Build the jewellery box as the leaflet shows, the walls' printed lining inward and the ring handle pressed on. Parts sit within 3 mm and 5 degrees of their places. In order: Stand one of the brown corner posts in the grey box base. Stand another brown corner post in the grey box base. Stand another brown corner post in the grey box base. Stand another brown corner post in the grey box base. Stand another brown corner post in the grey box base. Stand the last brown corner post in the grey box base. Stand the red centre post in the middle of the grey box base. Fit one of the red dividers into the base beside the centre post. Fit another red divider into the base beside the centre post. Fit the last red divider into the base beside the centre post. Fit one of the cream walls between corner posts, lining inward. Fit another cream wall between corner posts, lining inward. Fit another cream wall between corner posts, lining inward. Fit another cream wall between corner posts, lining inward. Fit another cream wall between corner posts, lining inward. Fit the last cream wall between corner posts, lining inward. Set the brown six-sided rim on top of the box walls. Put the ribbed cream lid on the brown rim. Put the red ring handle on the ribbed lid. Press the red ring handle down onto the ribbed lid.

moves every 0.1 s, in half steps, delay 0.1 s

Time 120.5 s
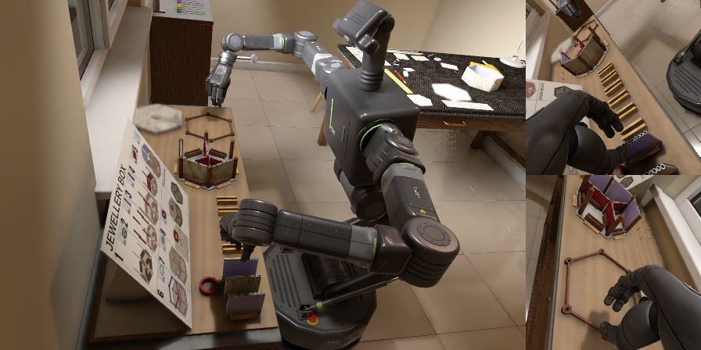C537 R482678580500600500465500406021t515529624i524565625m506565625r490541566l479539560e559629632 L510670391500600500517500401018t515470624i524437625m506437626r490460566l479461559e587624361

hold
L501498502
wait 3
L500510500t500495500i500505500m500506500
L501522498
L501536498t500495500i500506500m500506500
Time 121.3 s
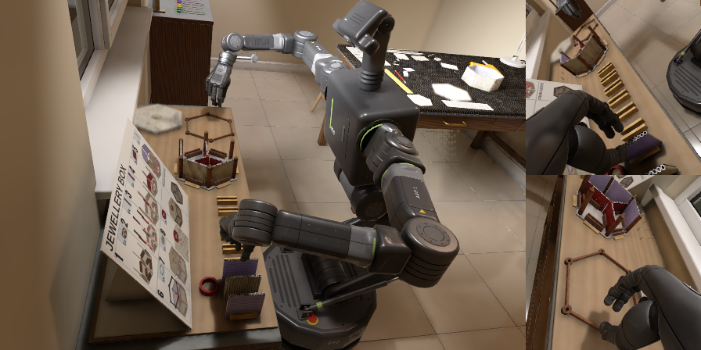C537 R482678580500600500465500406021t515529624i524565625m506565625r490541566l479539560e559629632 L510671392500600500517500401013t515468625i524439626m506440626r490460566l479461559e587624361

L501542496t500495500i500506500m500506500
L501540498t500495500i500506500m500506500
L501532498t500495500i500506500
L501520498t500496498i499502499m500502498
Lt501492497i499502498m500503497r500500497l501500498
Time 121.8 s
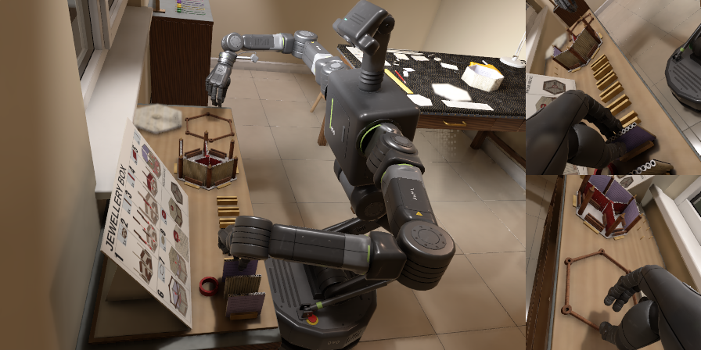C537 R482678580500600500465500406021t515529624i524565625m506565625r490541566l479539560e559629632 L510680391500600500517500401003t515464625i524446626m507446627r490460566l479461559e586626361

hold
L502500501m499502499l501500497
Lt500494498r500500497
Ll500500498
hold
L500488500t501494498m500503499r499499498l500499498
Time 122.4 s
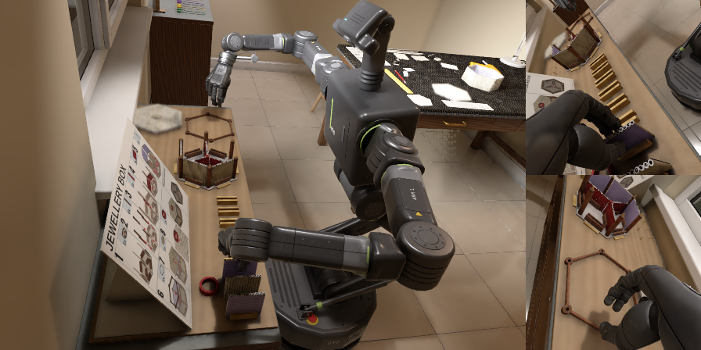C537 R482678580500600500465500406021t515529624i524565625m506565625r490541566l479539560e559629632 L510681391500600500517500401003t515463624i524445625m506446625r491460561l479461556e586627361

L500470500
L496450514
L487436538499496502500r500499498l500499499
L478430565499492502500
L471430583500488500500e465472507
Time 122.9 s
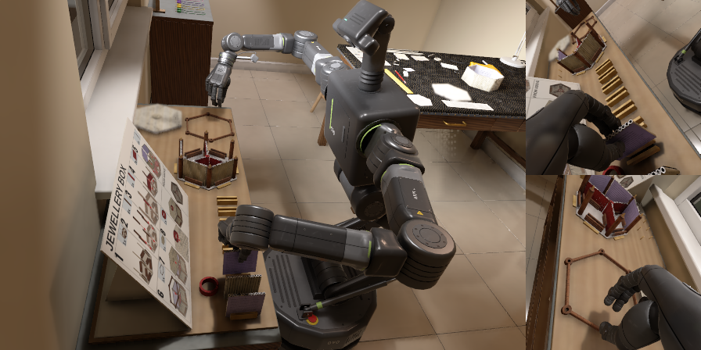C537 R482677580500600500465500406021t515529624i524565625m506565625r490541566l479539560e559629632 L509673394500600500518500402003t515463624i524445625m506445626r490459559l479460554e586625361

L468432595501488498500e456466511
L465434596502486501500
L465438598502486501500
L467444599500486500500
L465452604500488500500e434462528
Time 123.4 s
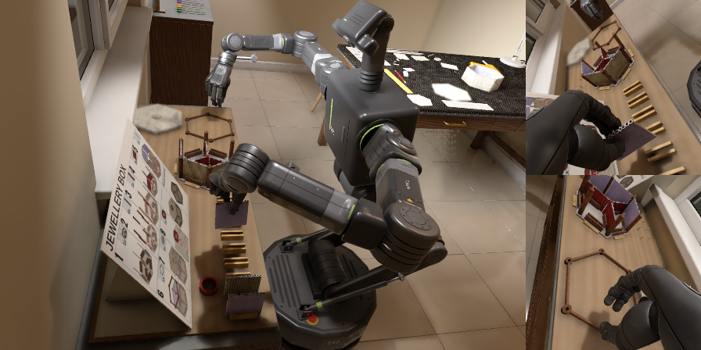C537 R482678580500600500465500406021t515529624i524565625m506565625r490541566l479539560e559629632 L501657416500600500528500404003t515463624i524445625m506445626r490458558l478459553e575618364

L463462606500488500500e435460532
L460474609501486502500e431462539
L462486610501486502500e430468543
L461492612502486501500e428468551
L462496610500488500500e429470555
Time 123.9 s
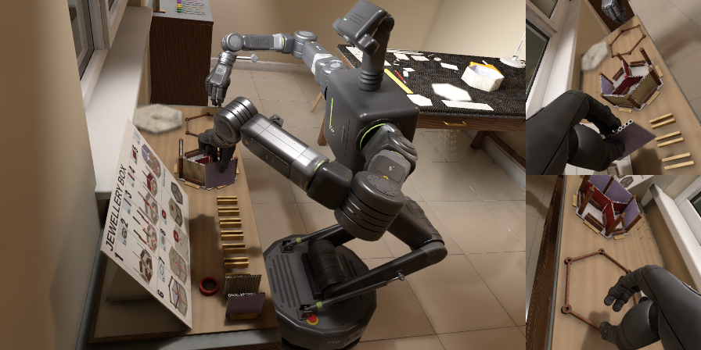C537 R482678580500600500465500406021t515529624i524565625m506565625r490541566l479539560e559629632 L490649446500600499540499408003t515463624i524445625m506445626r490458558l478459553e554608375

L462498610500488500500e428468565
L462498610501488502500e430468572
L462498610501486502500
L462496610501486502500
L462500610500486500500e440476591
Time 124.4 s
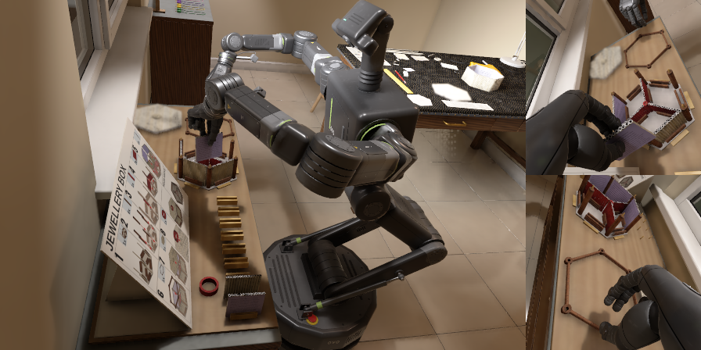C537 R482678580500600500465500406021t515529624i524565625m506565625r490541566l479539560e560629632 L480648474500600499550499413003t515463624i524445625m506445626r490458558l478459553e537600393

L460500609500488500500e443476601
L459498611500488500500e451478605
L462498610501486502500
L463502606501486502500
L465514598501488502500
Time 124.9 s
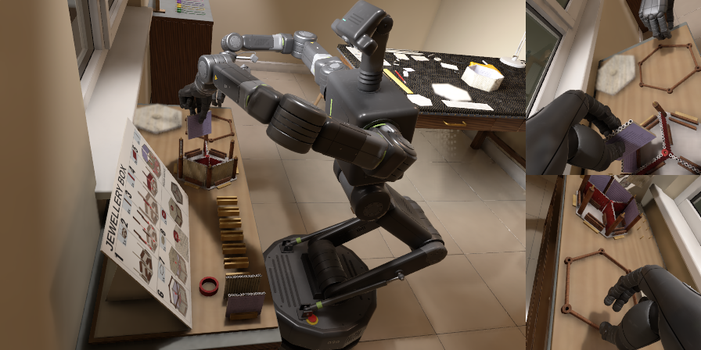C537 R482678580500600500465500406021t515529624i524565625m506565625r490541566l479539560e560629632 L471649499501600499558499419003t515463624i524445625m506445626r490458558l478459553e527596414

L472534579500490500500e474512586
L482556551
L494572521
L499580504
L503574497501500502500
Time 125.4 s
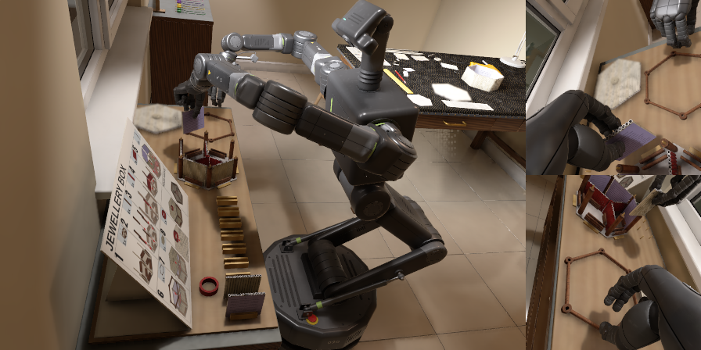C537 R482678581500600500465500406021t515529624i524565625m506565625r490541566l479539560e560629632 L465659516502600499564498423003t515463624i524445625m506445626r490458558l478459553e521600431

L502560499e493522504
L502540499
L502518499
hold
hold
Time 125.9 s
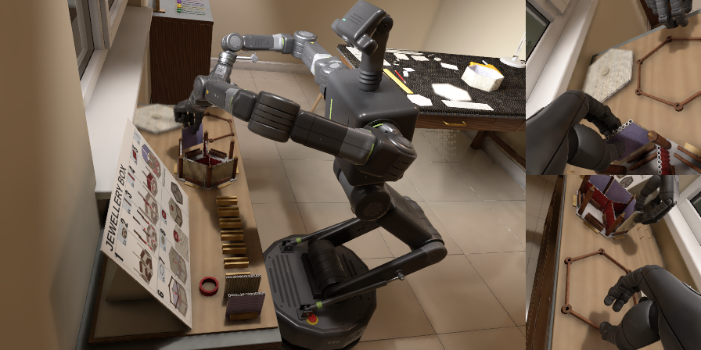C537 R482678580500600500465500406021t515529624i524565625m506565625r490541566l479539560e560629632 L465673516501600500564499423003t515463624i524445625m506445626r490458558l478459553e519606432

hold
hold
hold
L503496497
hold
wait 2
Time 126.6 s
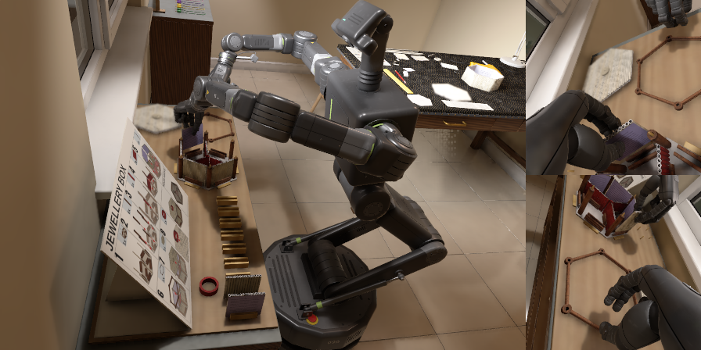C537 R482678580500600500465500406021t515529624i524565625m506565625r490541566l479539560e560629632 L465673516501600499564499423003t515463624i524445625m506445626r490458558l478459553e519605431

hold
L504500495501500502500
L507502491500502506500
L509504488502504509500
L511504491502504509500
L509506490
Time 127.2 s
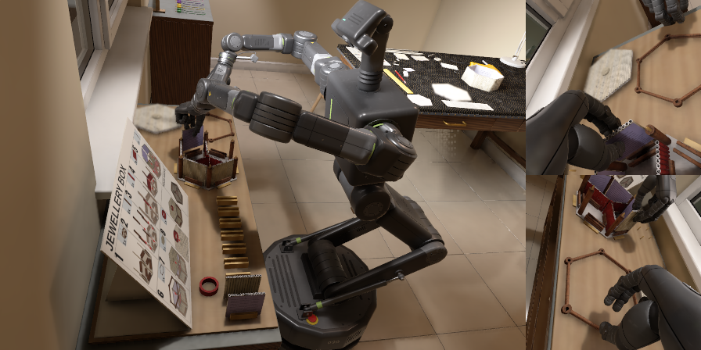C537 R482678580500600500465500406021t515529624i524565625m506565625r490541566l479539560e560629632 L465673514497600500562502422003t515463624i524445625m506445626r490458558l478459553e520604429

L509504490
L509506490
L508506494
L503508497
L502510499
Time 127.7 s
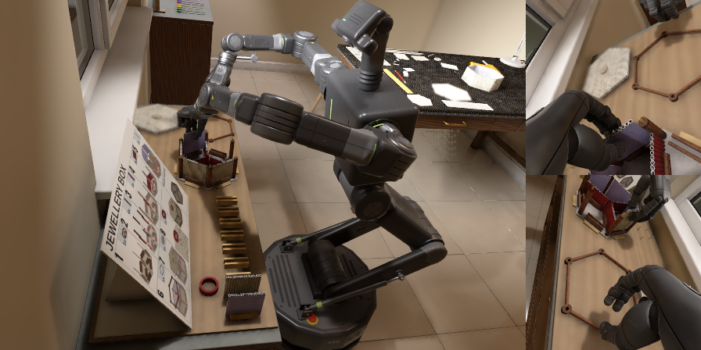C537 R482678580500600500465500406021t515529624i524565625m506565625r490541566l479539560e560629632 L467675513495600501562503421003t515463624i524445625m506445626r490458558l478459553e520604427

L502510499
L502504499
hold
hold
L502504499
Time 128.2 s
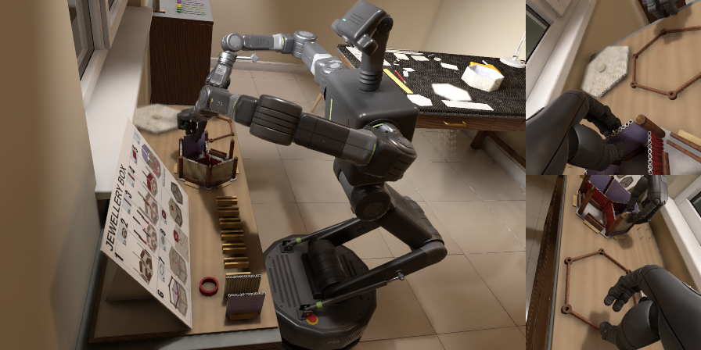C537 R482678580500600500465500406021t515529624i524565625m506565625r490541566l479539560e560629632 L467677513495600500562503421003t515463624i524445625m506445626r490458558l478459553e520605427

L502510499t501496499
L502512499t500499500i500501500m500501500e498502508
L502508499t500501500i500499500m500499500
Lt500501500i500498500m500498500
Lt500502500i500498500m500498500
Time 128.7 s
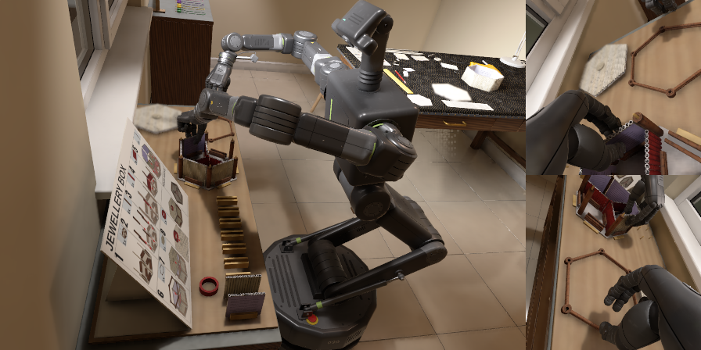C537 R482678580500600500465500406021t515529624i524565625m506565625r490541566l479539560e560629632 L467680513495600500562503421005t515464624i524444625m506445626r490458558l478459553e520605428

Lt500502500i500497500m500497500
Lt500506500i500493500m500493500r500500501l500500501
Lt500507500i500492500m500491500r500500503l500502503
Lt500505500r500500504
Lr500500504l501501503
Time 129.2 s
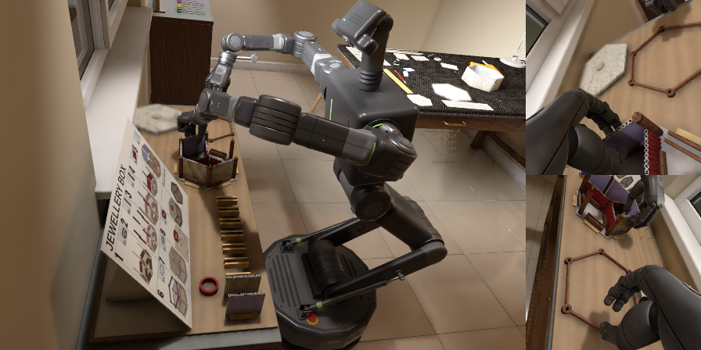C537 R482678580500600500465500406021t515529624i524565625m506565625r490541566l479539560e560629632 L467680513495600500562503421019t515471624i524437625m506436626r490459560l478460555e520605428

Ll501501502
Lr500500502l501500502
Lt500498500i500501500m500502500r500501503l500500503
L501484498t500496499i499502499m500503499l500500502
L501462498t500499500i500501500m500501500l500500501
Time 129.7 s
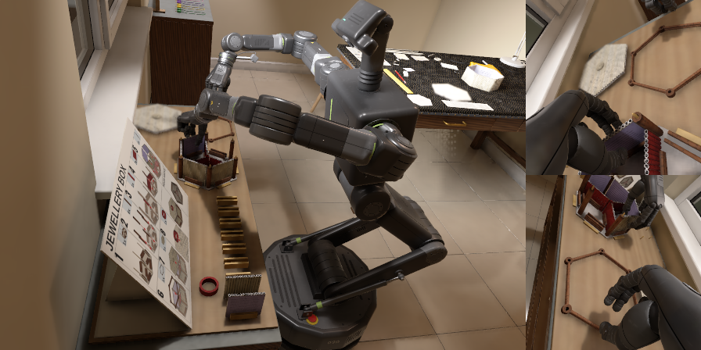C537 R482678580500600500465500406021t515529624i524565625m506565625r490541566l479539560e560629632 L467679513495600500562503421020t515470624i524436625m506436626r490459565l479461559e520605428

L501432496502502501500t500498500i500501500m500502500
L504412493500504500500t501495499i500503500m500503499r500500498l500499498e514468487
L515424461500506500500t500501500i500501500m500501500r500500499l500500499
L530458421500510500500t500501500r500500501l500500501
L541490389501512498500
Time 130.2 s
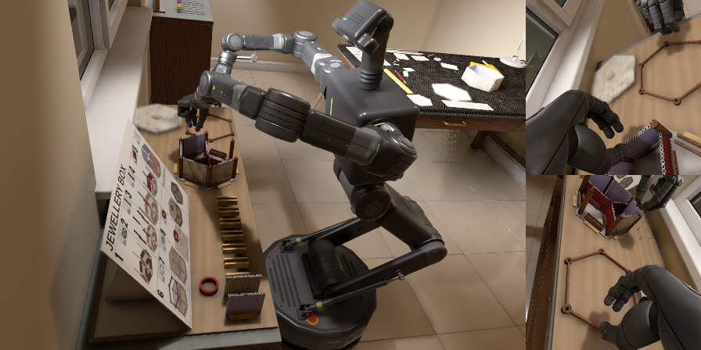C537 R482678581500600500465500406021t515529624i524565625m506565625r490541566l479539560e560629632 L468664508495600501559504420015t515468624i524438625m506438625r490460564l478461558e522600424

L544498379499512498500m500499500e543512389
L543498381499512498500e552510394
L542496383499512498500e557518399
L545498382499514498500e562528401
L543498381499514498500e567534406
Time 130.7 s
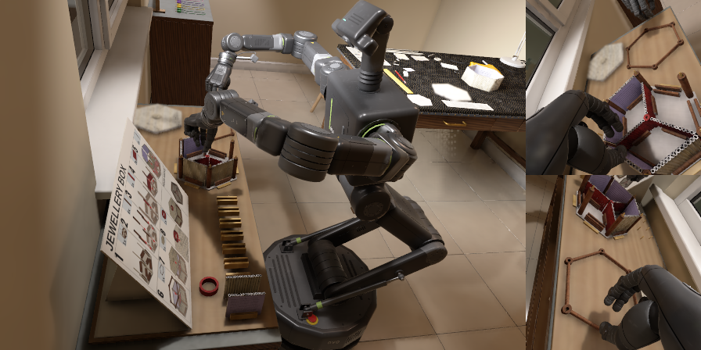C537 R482678580500600500465500406021t515529624i524565625m506565625r490541566l479539560e560629632 L478664480496600501551503414017t515469624i524437625m506437625r490460566l478461560e534602397

L543498381499512498500e571532416
L544500379499512498500e575534423
L542498383499512498500e579530431
L543498381499512498500e581528439
L543500381499512498500
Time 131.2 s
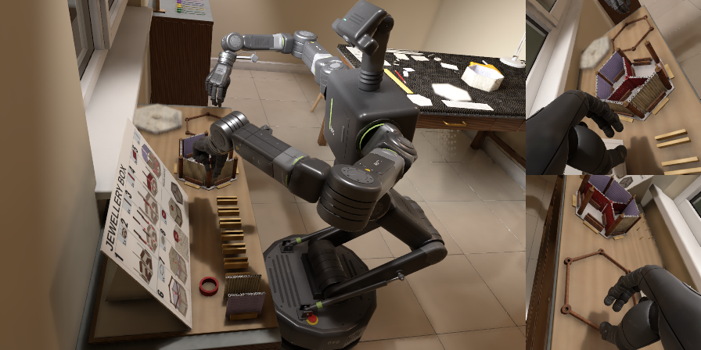C537 R482678580500600500465500406021t515529624i524565625m506565625r490541566l479539560e560629632 L488663450497600501542502409017t515469624i524437625m506437625r490460566l478461560e552610376

L543498381499514498500
L543500381499514498500
L541498381499512498500
L541500383499512498500e567520475
L542504383498512499500e561514482
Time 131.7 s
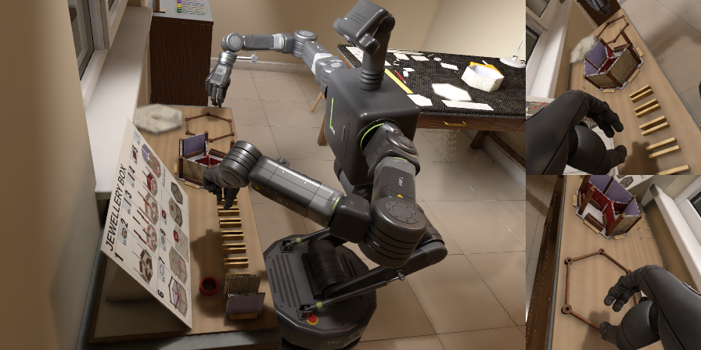C537 R482678580500600500465500406021t515529624i524565625m506565625r490541566l479539560e559629632 L498664421499600500531501405017t515469624i524437625m506437625r490460566l478461560e571618365

L542508385498512499500e554514486
L541510383499512498500e551516489
L542518383499512498500e538516492
L539520388499512498500
L534518408499510498500
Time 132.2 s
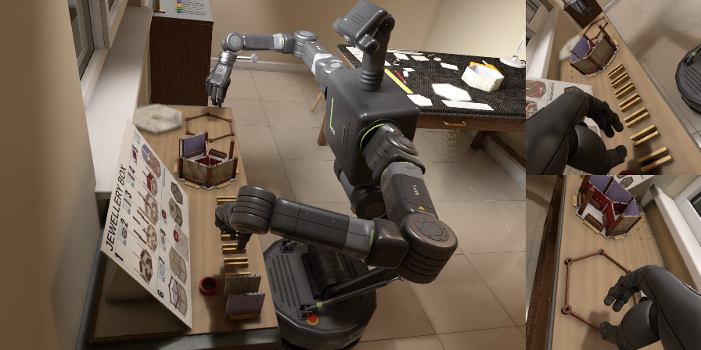C537 R482678580500600500465500406021t515529624i524565625m506565625r490541566l479539560e559629632 L508667392499600500521500402017t515469624i524437625m506437625r490460566l478461560e585622361

L525514432498508499500
L516508459
hold
hold
hold
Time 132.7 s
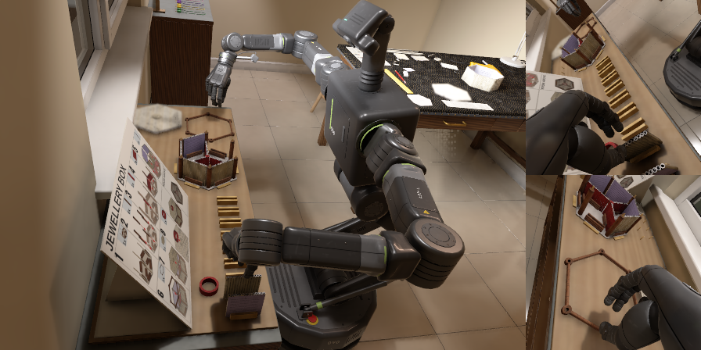C537 R482677580500600500465500406021t515529624i524565625m506565625r490541566l479539560e559629632 L512670380500600500517500401017t515469624i524437625m506437625r490460566l478461560e589624360

hold
hold
L501498502
hold
L499498502
hold
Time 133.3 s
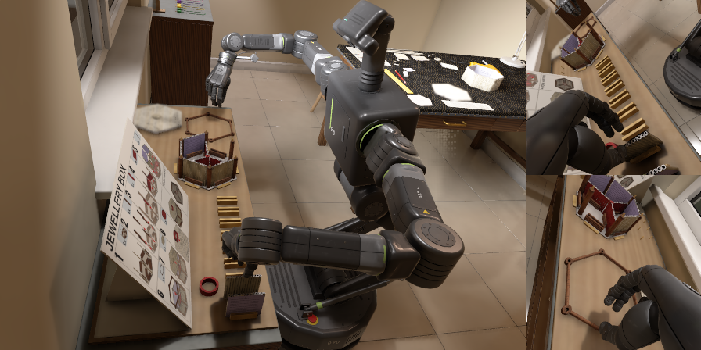C537 R482678580500600500465500406021t515529624i524565625m506565625r490541566l479539560e559629632 L512670380500600499517499401017t515469624i524437625m506437625r490460566l478461560e589624360

hold
hold
L502510501t500498500i500503500m500504500
L502524499t500496500i500505500m500505500
L503538497502500499500m500505500
L503544497t500497500i500505500m500505500
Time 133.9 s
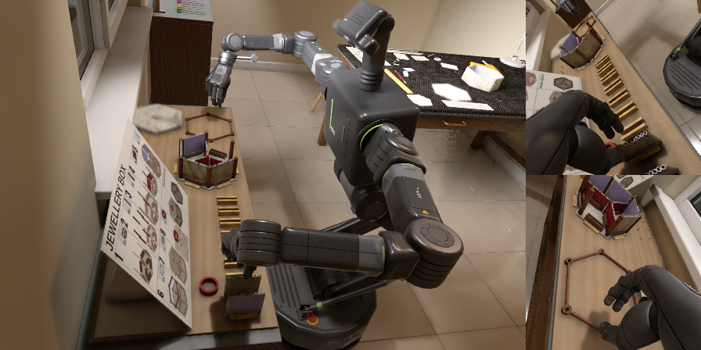C537 R482678580500600500465500406021t515529624i524565625m506565625r490541566l479539560e559629632 L512672380500600499517499401013t515468624i524440625m506440625r490460566l478461560e589625360

L501542496t500497500i500505500m500505500
L501534498t500497500i500505500m500505500
L501518498t500497501i500505500m500505500
L502506501t500498499i499501499m500501499l501500499
Lt501494498i499502499m500502498r500500497l501500497
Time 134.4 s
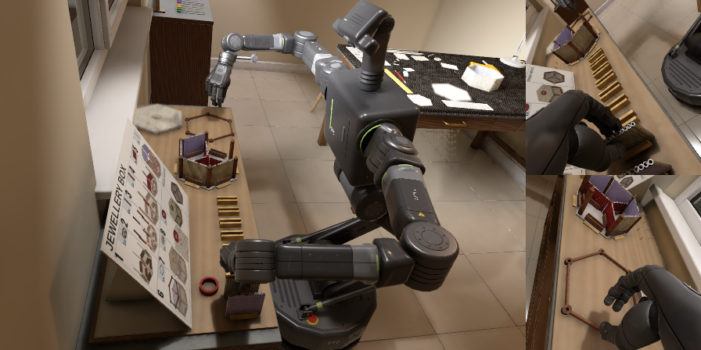C537 R482678580500600500465500406021t515529624i524565625m506565625r490541566l479539560e559629632 L512681380501600500517500401004t515465625i524446626m506446626r490460566l478461560e588627360

Lt501493497i499501499
Lt501492498i499504499m500504499r500500497
Lr500500497l500500497
Lr500500497
L502488501r500500497
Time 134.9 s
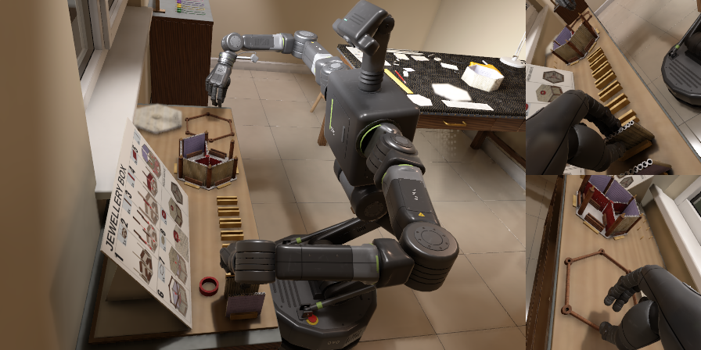C537 R482678580500600500465500406021t515529624i524565625m506565625r490541566l479539560e559629632 L512681380500600500517500401003t515464624i523446626m507446626r490460562l479461556e588627360

L502470501r500499497l500499498
L500450515500496500500
L498436539500484500500
L497434565500474500500
L495434586500464500500e519486497
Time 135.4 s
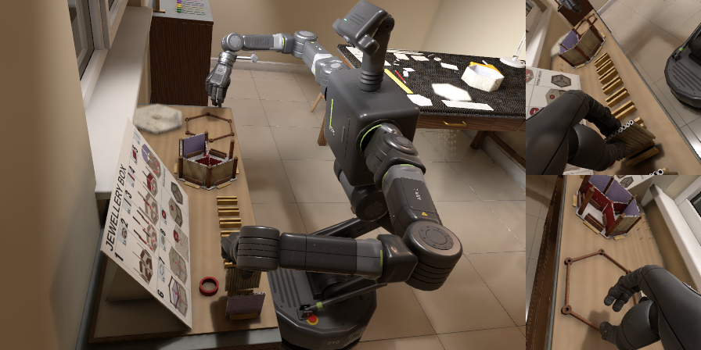C537 R482678580500600500465500406021t515529624i524565625m506565625r490541566l479539560e559629632 L512673383501600500521500402003t515464624i523446626m507446626r490459559l479460553e589626360

L494438598500460500500e517486498
L493440602500458500500e506484500
L492446604502458501500
L492452604502458501500
L494462606502460501500
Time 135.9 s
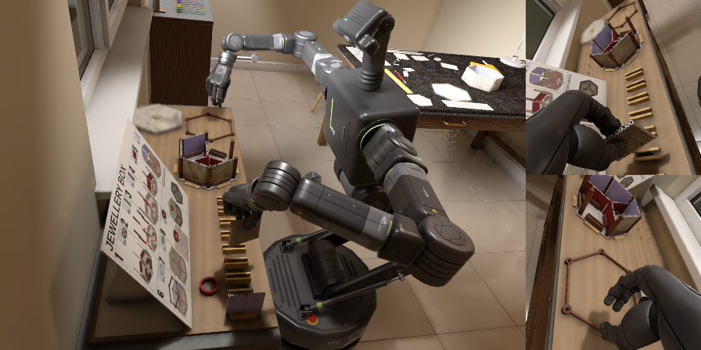C537 R482677580500600500465500406021t515529624i524565625m506565625r490541566l479539560e559629632 L510658406500600500551500414003t515464624i523446626m507446626r490459559l479460553e592622360

L493470610500458500500
L493480610500458500500e449462513
L492488612502458501500e436450520
L492494614502458501500
L491496616502458501500
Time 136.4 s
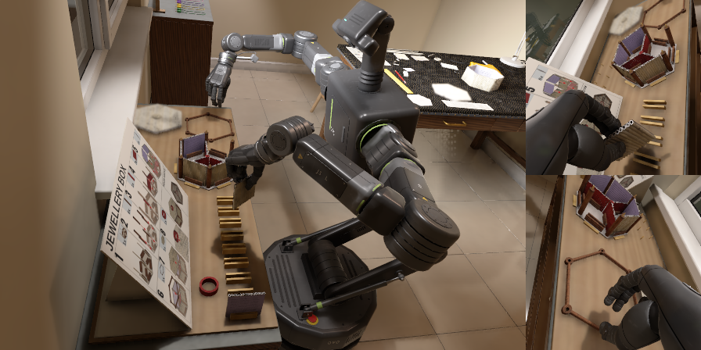C537 R482678580500600500465500406021t515529624i524565625m506565625r490541566l479539560e559629632 L508652433500600499578499437003t515464624i523446626m507446626r490459559l479460553e581614363

L491500616502458501500
L491498616502458501500e390426576
L493498616502458501500e389422596
L493498614502458499500e394426614
L493498614502458501500
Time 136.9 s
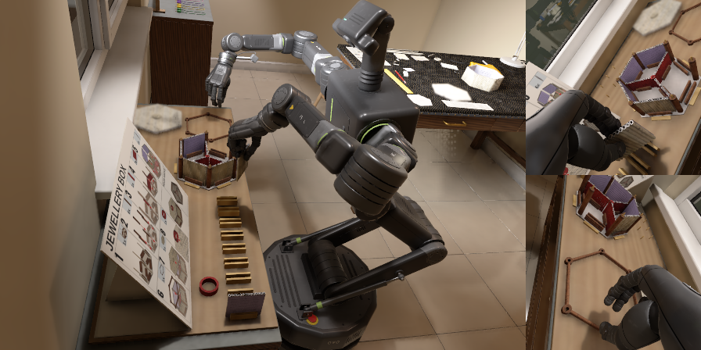C537 R482678580500600500465500406021t515529624i524565625m506565625r490541566l479539560e559629632 L506652462500600499594499467003t515464624i523446626m507446626r490459559l479460553e555597379

L492498614502456501500
L492500614500458500500
L493504614500458500500e436462657
L495518600502464501500e453478643
L498540576502472501500
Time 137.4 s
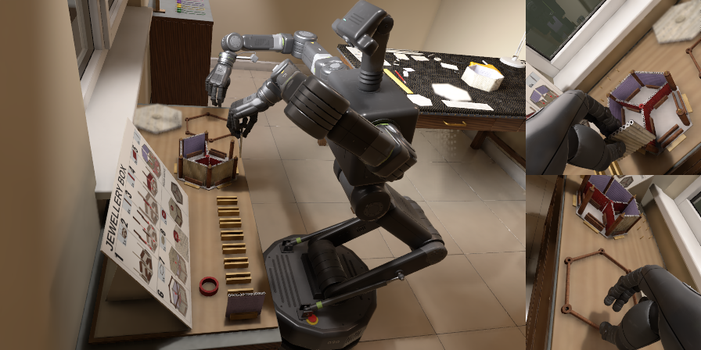C537 R482678580500600500465500406021t515529624i524565625m506565625r490541566l479539560e559629632 L503653493501600500600499506003t515464624i523446626m507446626r490459559l479460553e532583421

L499562543502484501500
L500574516500492500500
L501572502
L502562499
L502540499e490514514
